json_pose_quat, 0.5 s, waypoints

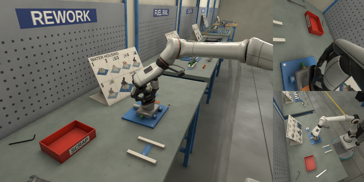R 687 -97 985, 15 -17 -97, 74 67 0, 0, tips 24 51 155, 26 78 157, 9 63 90, -14 61 80, -31 59 73. Base. Camera 349 588 1396, 44 -79 -43, -88 -48 0
{"arm": {"position": [0.687, -0.097, 0.985], "rotation": [0.103, 0.404, 0.908, -0.047], "gripper": 0.000, "thumb": [0.024, 0.051, 0.155], "index": [0.026, 0.078, 0.157], "middle": [0.009, 0.063, 0.090], "ring": [-0.014, 0.061, 0.080], "little": [-0.031, 0.059, 0.073]}, "base": [0.000, 0.000, 0.000]}

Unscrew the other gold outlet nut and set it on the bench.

{"arm": {"position": [0.682, -0.090, 1.003], "rotation": [0.099, 0.372, 0.922, -0.041], "thumb": [0.025, 0.057, 0.152], "index": [0.027, 0.073, 0.155], "middle": [0.009, 0.064, 0.089], "ring": [-0.014, 0.062, 0.080], "little": [-0.031, 0.060, 0.072]}}
